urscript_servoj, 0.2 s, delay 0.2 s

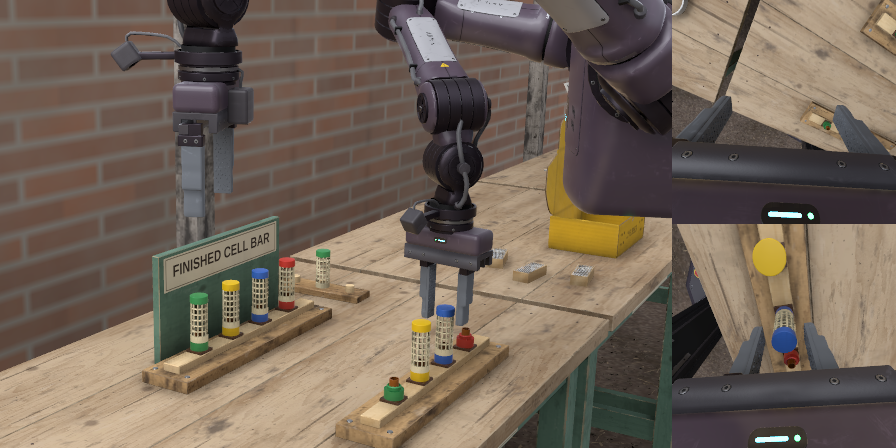R joints 101 11 -114 124 -66 -3 138, 286 -15 107, 0 0 -100, 89 -45 0, 42. L joints 135 36 -134 86 -78 36 130, 539 281 322, 0 0 -100, 0 -100 0, 110. Torso joints 780. Base. Camera 269 1312 549, 12 -96 -24, -99 -13 2
servoj([1.7623, 0.1843, -1.9894, 2.1705, -1.1533, -0.0571, 2.4028]) # right
rq_move(158) # right
servoj([2.3508, 0.6207, -2.3409, 1.4992, -1.3691, 0.6235, 2.2694]) # left
rq_move(0) # left
set_torso([0.780])
set_base([0.000, 0.000, 0.0000])

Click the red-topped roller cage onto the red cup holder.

servoj([1.8572, 0.2925, -1.9476, 2.2302, -1.1792, 0.0403, 2.3615]) # right
servoj([2.3505, 0.6187, -2.3400, 1.4987, -1.3695, 0.6239, 2.2708]) # left
set_base([0.000, 0.000, 0.0004])
